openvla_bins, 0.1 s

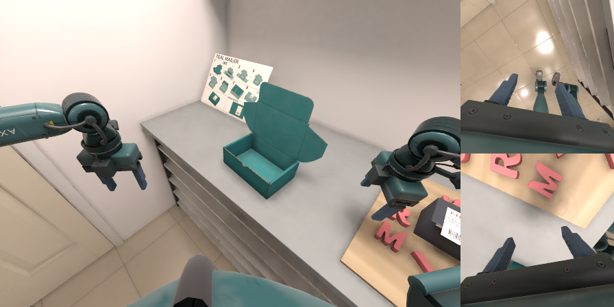R 364 116 457, 5 67 74, -20 73 -65, 85. L -270 82 468, 0 76 65, 100 -3 4, 70. Base. Head -9 41. Camera 1361, 0 -75 -66

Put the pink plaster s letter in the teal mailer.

149 127 131 133 148 149 198 128 128 128 128 128 128 161 128 128 128 128 128
